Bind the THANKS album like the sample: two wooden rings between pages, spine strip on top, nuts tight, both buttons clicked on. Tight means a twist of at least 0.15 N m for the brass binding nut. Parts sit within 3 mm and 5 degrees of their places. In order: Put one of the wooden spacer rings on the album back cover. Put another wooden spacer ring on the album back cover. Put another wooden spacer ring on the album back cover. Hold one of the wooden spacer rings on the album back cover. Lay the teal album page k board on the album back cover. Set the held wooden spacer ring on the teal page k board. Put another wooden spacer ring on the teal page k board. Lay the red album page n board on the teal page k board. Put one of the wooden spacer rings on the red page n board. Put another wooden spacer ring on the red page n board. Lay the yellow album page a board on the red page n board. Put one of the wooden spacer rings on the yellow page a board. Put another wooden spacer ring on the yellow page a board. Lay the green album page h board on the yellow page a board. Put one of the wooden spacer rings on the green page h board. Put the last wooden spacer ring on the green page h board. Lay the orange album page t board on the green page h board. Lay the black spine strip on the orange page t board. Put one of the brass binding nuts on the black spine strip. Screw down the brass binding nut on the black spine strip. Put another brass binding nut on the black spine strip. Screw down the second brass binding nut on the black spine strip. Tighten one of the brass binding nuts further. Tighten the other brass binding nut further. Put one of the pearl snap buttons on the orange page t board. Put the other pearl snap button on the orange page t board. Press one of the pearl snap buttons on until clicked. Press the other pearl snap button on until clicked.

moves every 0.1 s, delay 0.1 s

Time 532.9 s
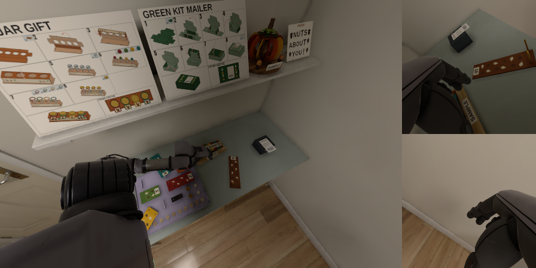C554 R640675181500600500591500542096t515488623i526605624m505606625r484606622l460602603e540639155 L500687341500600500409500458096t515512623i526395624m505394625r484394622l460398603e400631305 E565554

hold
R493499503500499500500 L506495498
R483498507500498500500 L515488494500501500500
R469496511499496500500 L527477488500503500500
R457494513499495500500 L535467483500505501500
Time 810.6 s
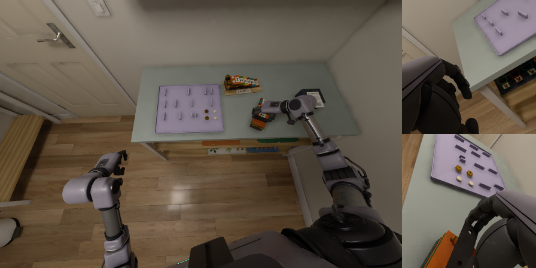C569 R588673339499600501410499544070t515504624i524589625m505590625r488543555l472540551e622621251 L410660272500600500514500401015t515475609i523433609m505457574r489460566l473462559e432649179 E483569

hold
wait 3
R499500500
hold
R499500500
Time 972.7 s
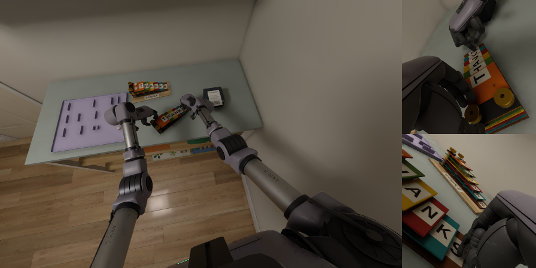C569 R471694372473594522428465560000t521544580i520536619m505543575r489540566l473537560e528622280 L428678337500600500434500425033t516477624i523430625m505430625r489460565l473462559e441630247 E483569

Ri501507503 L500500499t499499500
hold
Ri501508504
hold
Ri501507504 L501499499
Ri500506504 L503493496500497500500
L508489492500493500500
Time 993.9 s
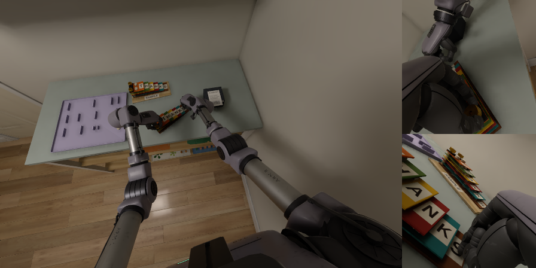C569 R472693372473593523428464560000t521544580i520538620m505543575r489540566l473537560e528622280 L436678329500600500419500442014t518468624i522440625m505439624r488459557l473461553e445634243 E483569

Lt499480493i499511496m500509496l500500499
Lt501500500i500500501m500501500r500500501l500500501
Lt500501500i500499500m500499500r500501501
L500500499
Ri500504502 L500500499t500499499i500499499m500499499
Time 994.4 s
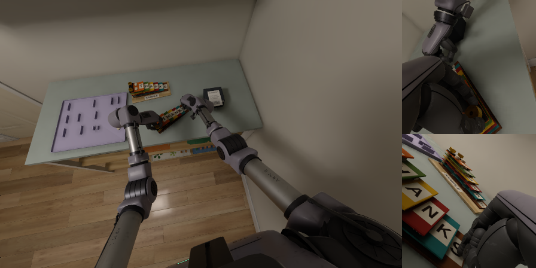C569 R472693372473593523428465560000t521544580i520537620m505543575r489540566l473537560e528622280 L436678329500600500418500442019t518471624i522438626m505438625r488459558l473461553e445634243 E483569

Lt500500499m500499500
Ri500505502 Lt500503500i500495500m500495500
Ri500506502 Lt498506500i501493500m500492500r500501504l500501503
Ri501506503 Lt497506501m500494501r500501506l500501504
Lt497503501r500501506l500501504
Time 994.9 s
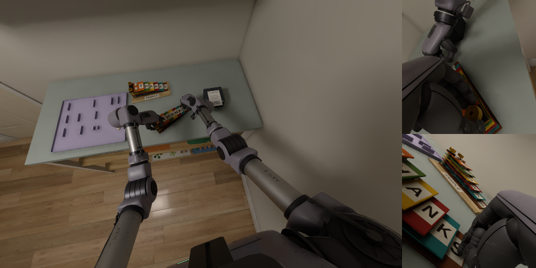C569 R472694372473593523428465560000t521544580i520538620m505543575r489540566l473537560e528622280 L436678329500600500418500442032t516477624i522431625m505430625r489460562l473462556e445634243 E483569

Lt498500500r500500504l500501503
Lr500500503
L500500499t500499500
Ll500500501
Ri501506503
Ri501507503
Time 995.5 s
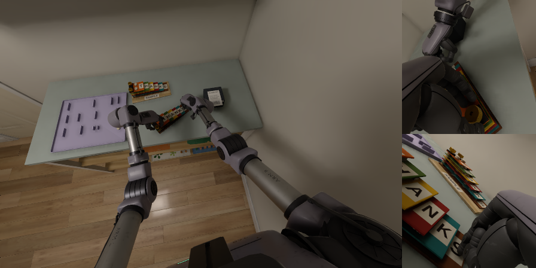C569 R472694372473594523428465560000t521544580i520538620m505543575r489540566l473537560e528622280 L436678329500600500418500442031t515476624i523430625m505430625r489460566l473463559e445634243 E483569

hold
L500499499
L499495499500499500500
L499493499500491500500
Ri500506503 L500494499500478500500
Ri500505503 L501498499500468500500
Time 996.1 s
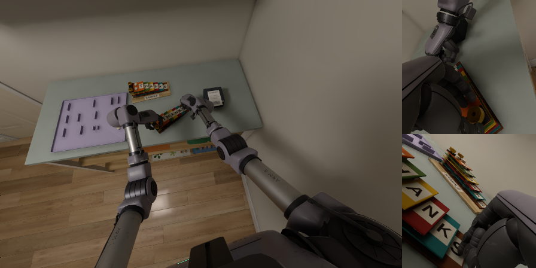C569 R472694372473594523428465560000t521544580i520538620m505543575r489540566l473537560e528622280 L435676329500600500424500436031t515476624i523430625m505430625r489460566l473463559e447636241 E483569

L501501499500465500500
L500504500500471500500
L501508499500483500500
L500508499500493500500
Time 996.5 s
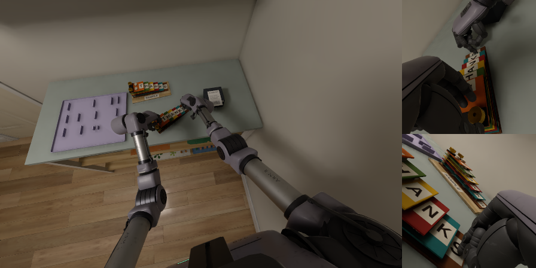C569 R472693372473594523428465560000t521544580i520538620m505543575r489540566l473537560e528622280 L436677329500600500459500409031t515476624i523430625m505430625r489460566l473463559e455641235 E483569

hold
hold
hold
L500501499t500496500i500503500m500504500
Lt500495500i500505500m500505500
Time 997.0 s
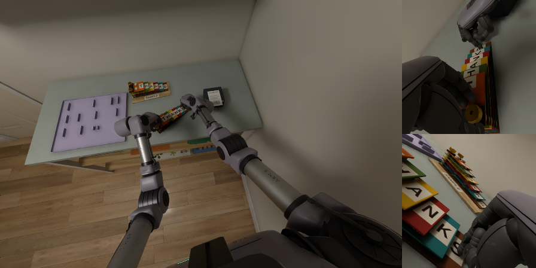C569 R472693372473594523428465560000t521544580i520538620m505543575r489540566l473537560e528622280 L436678329500600500460500408031t515476624i523430625m505430625r489460566l473463559e455641235 E483569

L500501500500501500500t500495500m500505500
Lt500495500i500505500m500505500
Ri500506503 L500501499t500496500i500505500m500505500
L501501499500501500500t500501500i500505500m500505500
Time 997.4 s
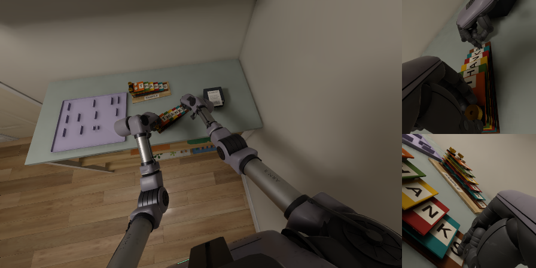C569 R472693372473594523428465560000t521544580i520538620m505543575r489540566l473537560e528622280 L436678329500600500460500409020t515471625i522436625m505437626r489460566l473463559e455641235 E483569

Lt500498500i500501500m500501500
L500501499500503500500t501482494i499508497m500507496r500499499l500500499
Ri501507503 L500501498500511500500t504466486i499515494m500514493r500500497l500500497
L500501499500521500500t506457478i498521491m500519489
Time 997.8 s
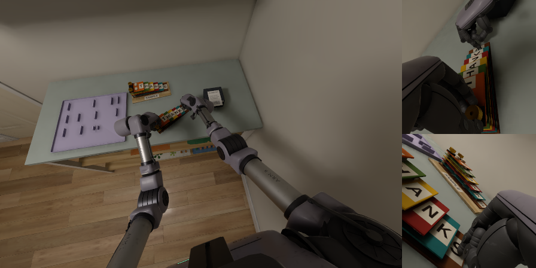C569 R472693372473594523428465560000t521544580i520538620m505543575r489540566l473537560e528622280 L436678329500600500457500410017t515470624i522437625m505439625r489460565l473463559e454641235 E483569

L500500499500526500500i498522491m500519490r500500497l500500497
L501500499500527500500t504460479m500519490r500500497l500500498
Ri500506503 L501500499499524500500t502461480r500500497l500500498
L501499500499521500500r500500497l500500498
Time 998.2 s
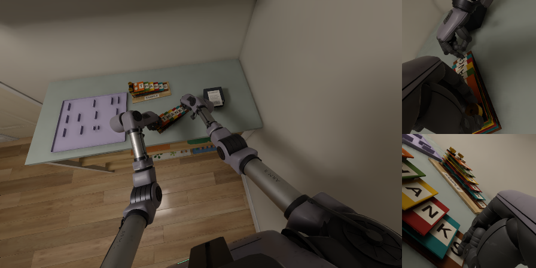C569 R472694372473594523428465560000t521544580i520538620m505543575r489540566l473537560e528622280 L436678329500600500425500433014t519468624i522437625m505440624r489460561l473463555e447636241 E483569

Ri500505503 L501499500500513500500
Lr500499497l500499498
Ri500504503 L501500499
Ri500504502
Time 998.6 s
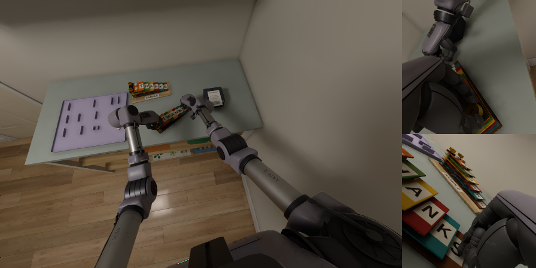C569 R472693372473593523428465560000t521544580i520538620m505543575r489540566l473537560e528622280 L436678329500600500418500442014t519468624i522438625m505440625r488459558l473462553e445634243 E483569

Lt500461480r500499499l500499499
Ri500505502 Lt499473489i499515495m500512495
Lt500493498i500504499m500503499
Lt500501500i500499500m500499500r500501501l500501501
hold
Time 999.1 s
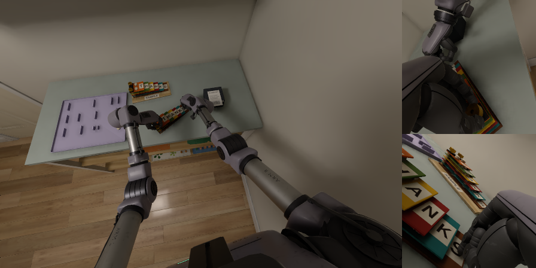C569 R472694372473593523428465560000t521544580i520538620m505543575r489540566l473537560e528622280 L436678329500600500419500442017t519470624i522436626m505440625r488459557l473461552e445634243 E483569

Lt499500500i500499500m500499500
Ri500504502 Lm500499500
Lt500502499i500496499m500497499
Ri500503502 Lt498506499i501493499m500492499r500500503l500500502
Lt497507500i501494500m500491500r500501505l500500504
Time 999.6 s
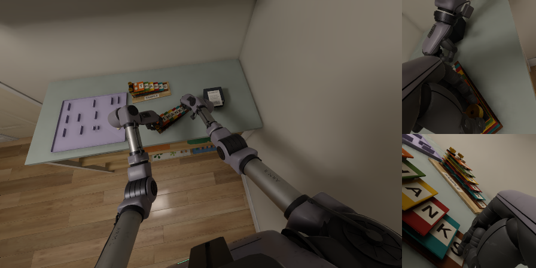C569 R472694372473593523428464560000t521544580i520538620m505543575r489540566l473537560e528622280 L436678329500600500418500442022t519472624i522434625m505436625r488459558l473462553e445634243 E483569

Lt497504501i500498501m500495501r500501506l500501505
Lr500500505l500500504
L500500499t499499500i500501500
Lr500500502
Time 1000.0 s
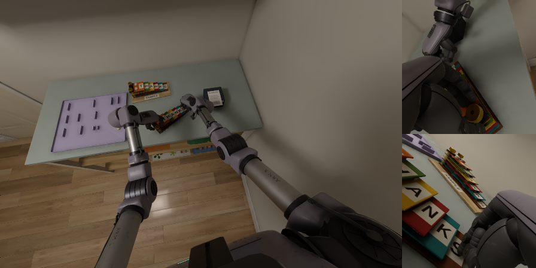C569 R472693372473593523428464560000t521544580i520538620m505543575r489540566l473537560e528622280 L436678329500600500418500442033t516477625i523430626m505430625r489460564l473462558e445634243 E483569

Lr500500501l500500501
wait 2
Ri500504502 L501497498500499500500
L502494497500496500500
L502493497500485500500
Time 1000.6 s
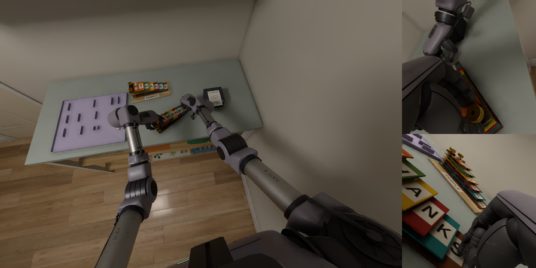C569 R472693372473593523428464560000t521544580i520538620m505543575r489540566l473537560e528622280 L436677328500600500420500440032t515477624i523430625m505430625r489460566l473462559e446635243 E483569

Ri500505502 L501496498499473499500
L501499499500466499500
L501503499500466500500
L501506499500477501500
